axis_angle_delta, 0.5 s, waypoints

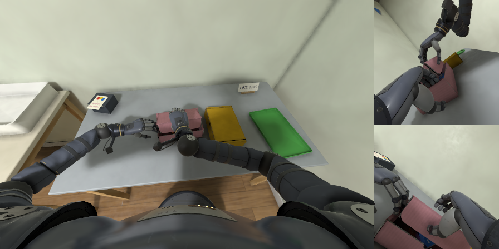R 485 64 898, 51 15 -85, 82 23 53, 48, tips 15 14 125, 21 77 125, 4 77 125, -13 77 122, -28 79 109. L 458 180 825, 16 -61 -77, -18 75 -63, 52, tips 15 -13 125, 21 -80 125, 4 -81 125, -12 -81 122, -28 -83 109. Base. Head 0 55. Camera 120 -1 1392, 58 0 -82, 0 -100 0

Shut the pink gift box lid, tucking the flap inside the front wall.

right position: -1.1 -0.3 -3.0; rotation: 0.30 -0.96 0.01 6.0; gripper: 5.0; thumb: 0.1 0.0 -0.1; index: 0.0 0.4 0.0; middle: 0.0 0.4 0.0; ring: 0.0 0.4 0.0; little: 0.0 0.4 0.0
left position: -0.1 0.1 -0.9; rotation: 0.84 0.54 0.04 1.4; gripper: 3.7; thumb: 0.0 -0.1 0.0; index: 0.0 0.4 -0.1; middle: 0.0 1.0 -0.2; ring: 0.0 0.0 0.0
base: 0.0 0.0 0.0
